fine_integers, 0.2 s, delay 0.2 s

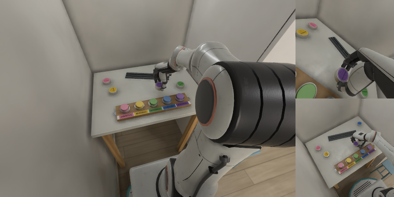R 581 -94 84, 1 1 -100, 100 7 1, 53, tips 21 30 176, 34 104 178, 9 104 178, -14 59 80, -31 59 73. Camera 17 136 622, 65 -17 -74, -25 -97 0
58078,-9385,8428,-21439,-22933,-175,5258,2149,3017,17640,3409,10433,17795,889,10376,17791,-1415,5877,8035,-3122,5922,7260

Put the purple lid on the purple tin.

52263,-15750,8498,-21537,-22788,0,3784,2246,4503,17348,3311,9654,17680,884,9708,17651,-1436,5977,7987,-3073,5922,7224
